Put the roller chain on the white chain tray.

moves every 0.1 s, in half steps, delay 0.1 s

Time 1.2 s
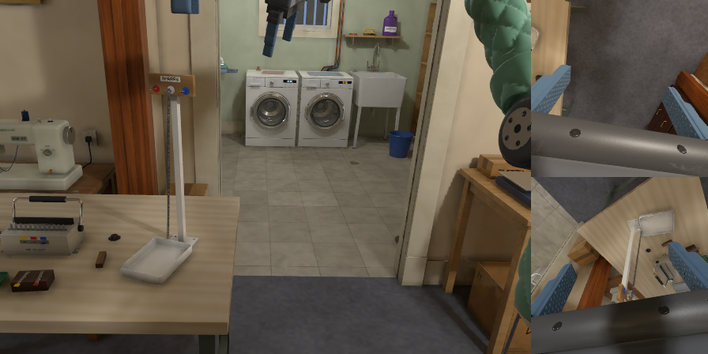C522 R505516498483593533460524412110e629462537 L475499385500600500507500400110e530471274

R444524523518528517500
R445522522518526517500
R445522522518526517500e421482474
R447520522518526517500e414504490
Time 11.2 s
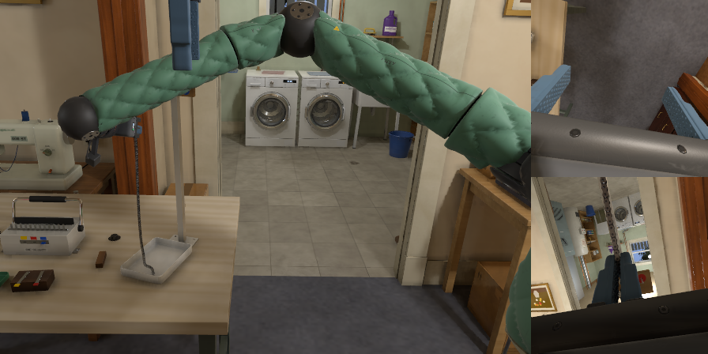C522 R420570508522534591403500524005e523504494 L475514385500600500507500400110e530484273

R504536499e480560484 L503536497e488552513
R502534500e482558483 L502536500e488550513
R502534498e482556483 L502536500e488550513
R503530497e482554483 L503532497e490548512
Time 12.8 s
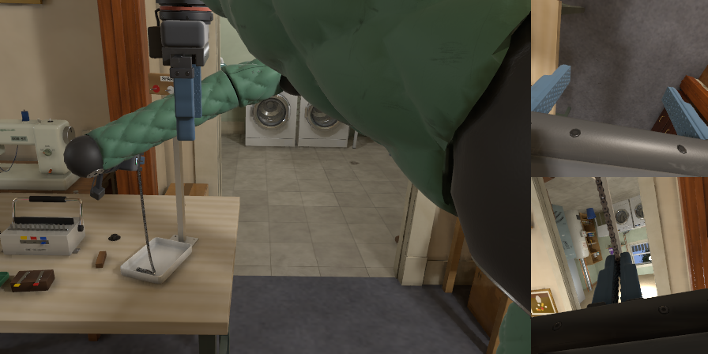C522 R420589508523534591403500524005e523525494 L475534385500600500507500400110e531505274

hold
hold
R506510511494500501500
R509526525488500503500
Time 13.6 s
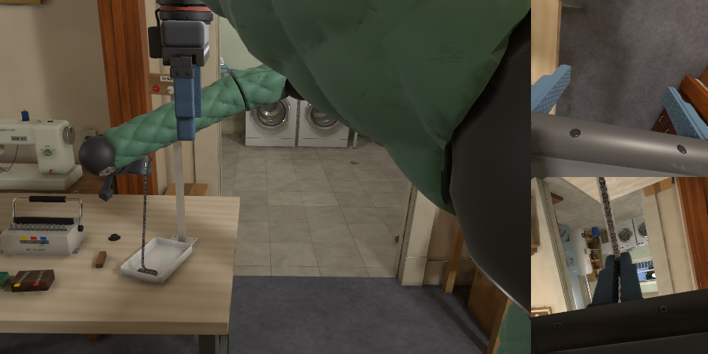C522 R422598516521546586403500524005e527529502 L475534385500600500507500400110e531505274

R515576548473500508500
R513580540473500508500e502548528
R510584528473498508500e497536515
R508586519471498506500
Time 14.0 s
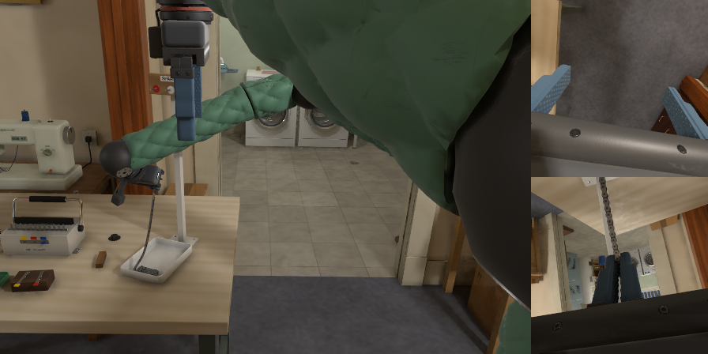C522 R424616527519564575403500524005e532537514 L475534385500600500507500400110e531505273

R507588515469500507500
R505588511469500509500e493552514
R503584505467500509500e490530500
R503578497467500509500e487524495
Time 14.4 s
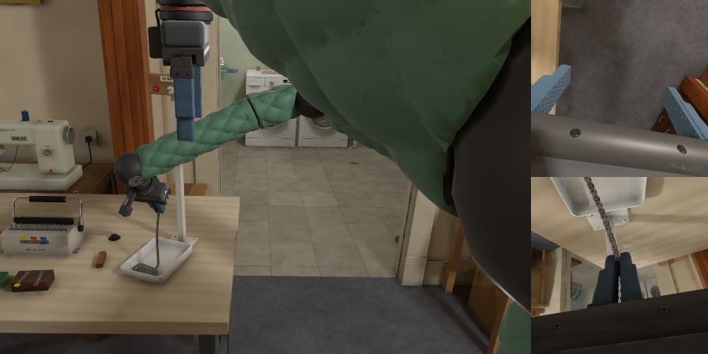C522 R425639531514582556403500524005e535544520 L475534385500600500507500400110e531505273

R502566491467500509500e490530500
R501562487467500509500e488536501
R499556486467500507500e486528493
R499554486465500508500e478520484
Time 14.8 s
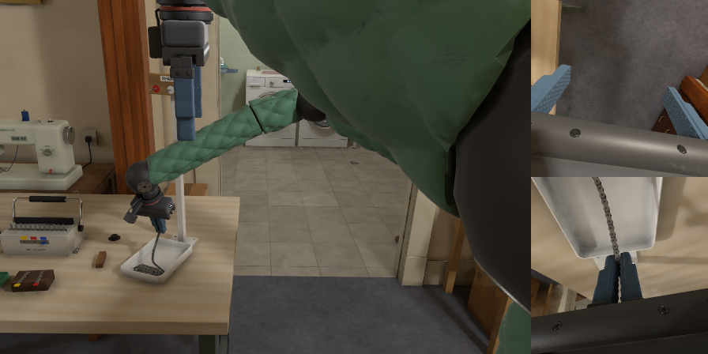C522 R425654529508594533403500524005e537547523 L475534385500600500507500400110e531505273

R499546484465500510500e476516483
R498538482467498509500e478516482
R498532482469498509500e475518481
R500530480467500509500e470516476
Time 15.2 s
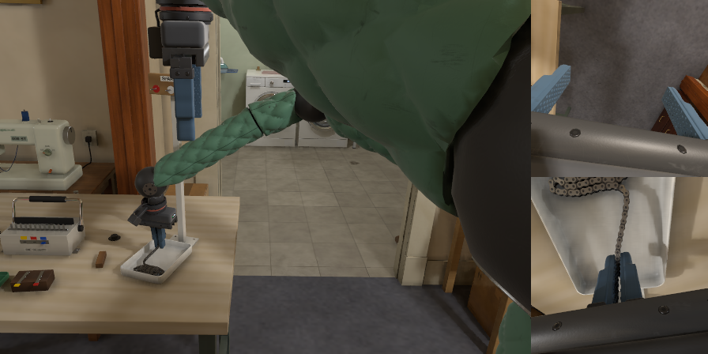C522 R424665526502600508403500523005e536547522 L475534385500600500507500400110e531505273

R500528482469500507500e466516468
R499520484475500506500e464518465
R500510490485500505500e467518472
R501500496
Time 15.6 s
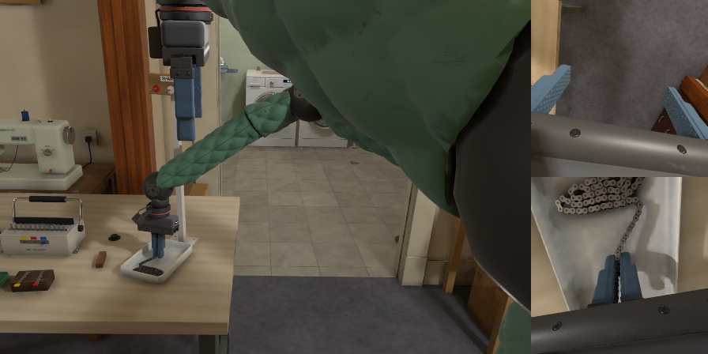C522 R423671522497599486403500523005e533546518 L475534385500600500507500400110e531505273

R502496498500500500500
R504496499
hold
hold
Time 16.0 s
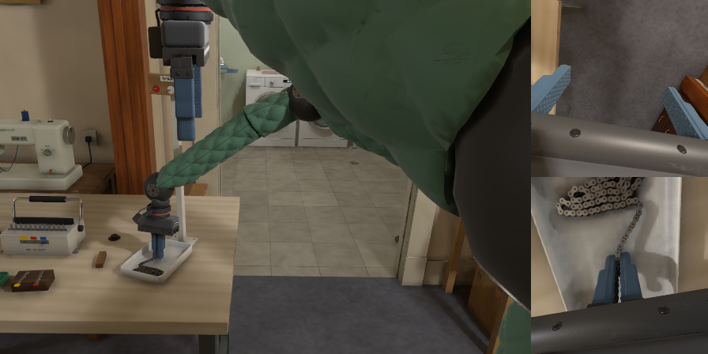C522 R423671522496599485403500523005e532546517 L475534385500600500507500400110e531505273

hold
R503496497502500500535
hold
hold
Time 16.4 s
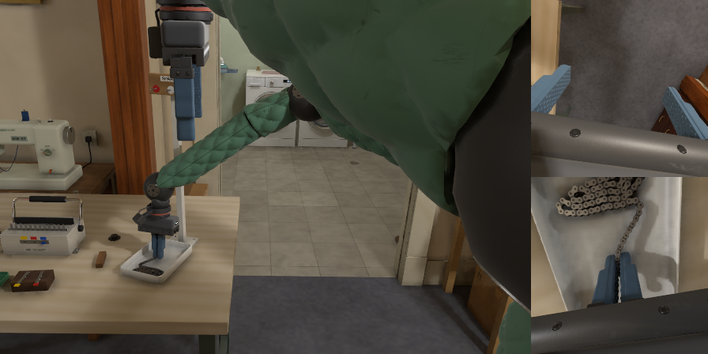C522 R423671522496599485403500523005e532546518 L475534385500600500507500400110e531505273

hold
R502494500
hold
hold
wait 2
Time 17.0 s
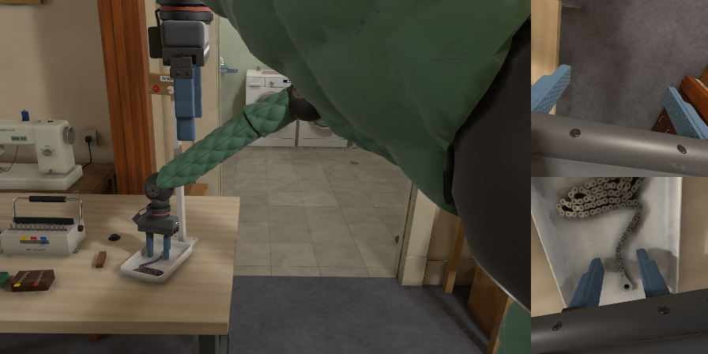C522 R423671522496599485403500523040e532546517 L475534385500600500507500400110e531505273

hold
R502494500
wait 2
R503472493e494518499
R501448487e506508507
R500422482e507492505
R499406478e510490506
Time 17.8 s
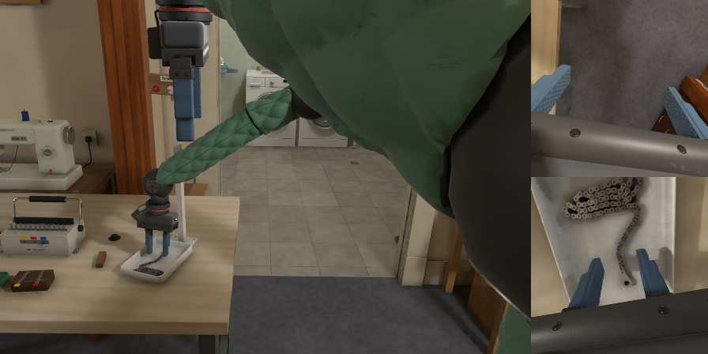C522 R423667521496599485403500524040e535544519 L475534385500600500507500400110e531505273

R497398476e509486502
R497404478e500480490
R496416480
R501440485
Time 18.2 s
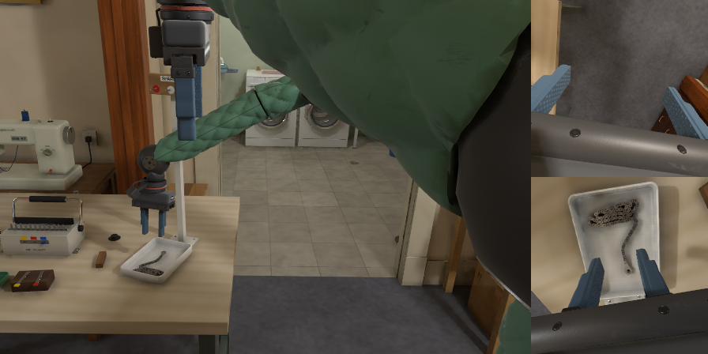C522 R422646517496599485403499524040e540536521 L475534385500600500507500400110e531505273

R502466491
hold
hold
hold
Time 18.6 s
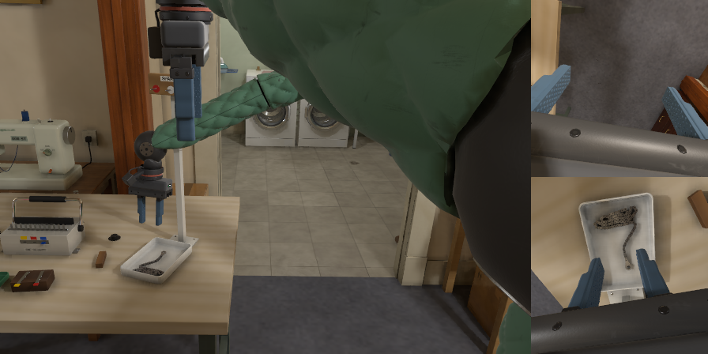C522 R422639515496599485403500523040e542532521 L475534385500600500507500400110e531505273

hold
hold
hold
hold
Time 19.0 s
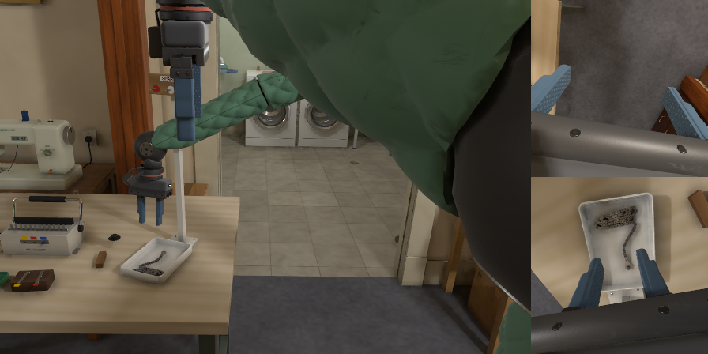C522 R422639515496599485403500523040e542532521 L475534385500600500507500400110e531505273

hold
hold
hold
hold
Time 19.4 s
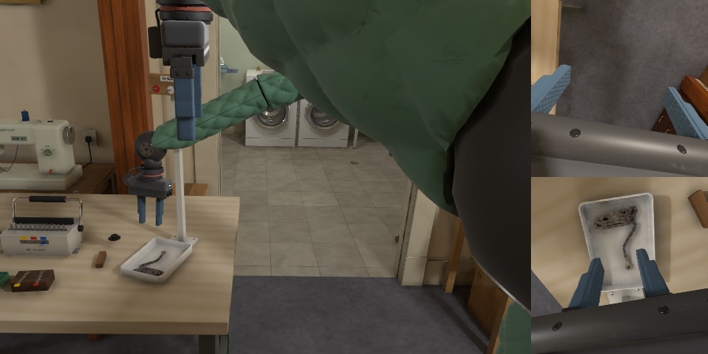C522 R422639515496599485403500523040e542532521 L475534385500600500507500400110e531505273

hold
hold
hold
hold
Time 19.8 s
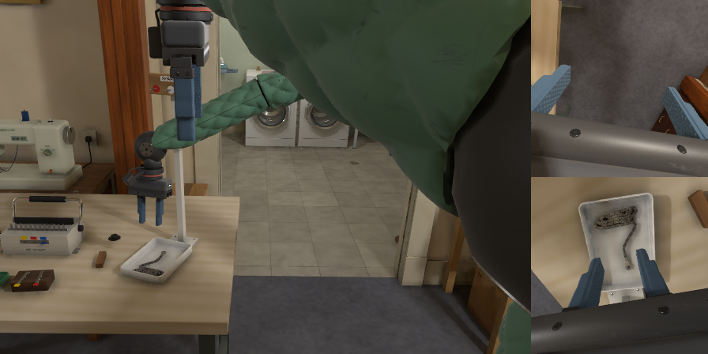C522 R422639515496599485403500523040e542532521 L475534385500600500507500400110e531505273

done
